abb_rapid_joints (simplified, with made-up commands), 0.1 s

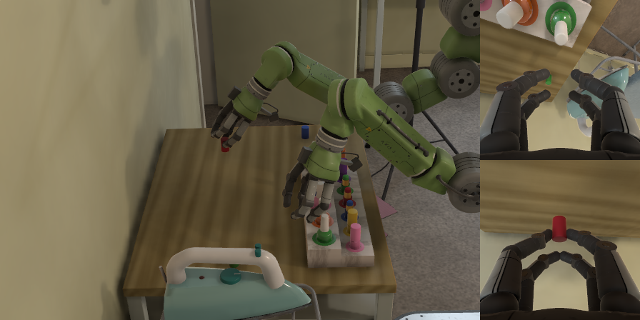R joints -4 4 46 73 150 101 56, 680 -153 113, 63 7 -77, -12 99 -1, 15, tips 18 -16 147, 18 15 147, -18 6 143, -18 -7 143. L joints -4 -29 77 86 113 144 49, 493 210 140, 39 13 -91, -30 95 1, 29, tips 19 23 147, 18 -23 147, -18 -23 147, -18 23 146. Torso joints 651. Base. Camera 530 1343 946, 6 -85 -52, -100 -4 -5
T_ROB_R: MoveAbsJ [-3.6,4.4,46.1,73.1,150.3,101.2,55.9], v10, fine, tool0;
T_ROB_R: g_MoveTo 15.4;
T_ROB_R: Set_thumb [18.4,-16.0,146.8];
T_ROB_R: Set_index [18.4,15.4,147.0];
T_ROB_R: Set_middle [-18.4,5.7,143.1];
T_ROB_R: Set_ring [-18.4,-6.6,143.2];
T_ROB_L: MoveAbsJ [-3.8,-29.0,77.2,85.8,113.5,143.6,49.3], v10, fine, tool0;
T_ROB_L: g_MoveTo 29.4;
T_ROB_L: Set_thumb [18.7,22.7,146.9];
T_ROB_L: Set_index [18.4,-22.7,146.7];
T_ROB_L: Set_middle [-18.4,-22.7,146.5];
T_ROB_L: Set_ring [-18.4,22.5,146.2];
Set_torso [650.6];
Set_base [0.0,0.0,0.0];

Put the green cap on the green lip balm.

T_ROB_R: MoveAbsJ [-6.1,-3.6,51.6,80.4,148.7,108.5,50.9], v400, fine, tool0;
T_ROB_R: g_MoveTo 0.3;
T_ROB_R: Set_thumb [18.4,-5.0,142.8];
T_ROB_R: Set_index [18.4,-1.4,140.2];
T_ROB_R: Set_middle [-18.4,1.6,141.2];
T_ROB_R: Set_ring [-18.4,-2.6,141.2];
T_ROB_L: MoveAbsJ [-1.8,-21.2,70.0,83.4,121.5,137.4,48.5], v400, fine, tool0;
T_ROB_L: g_MoveTo 29.3;
T_ROB_L: Set_thumb [18.7,22.6,146.9];
T_ROB_L: Set_index [18.4,-23.0,146.7];
T_ROB_L: Set_middle [-18.4,-22.6,147.2];
T_ROB_L: Set_ring [-18.4,22.6,146.1];
Set_base [-0.1,0.2,0.0];
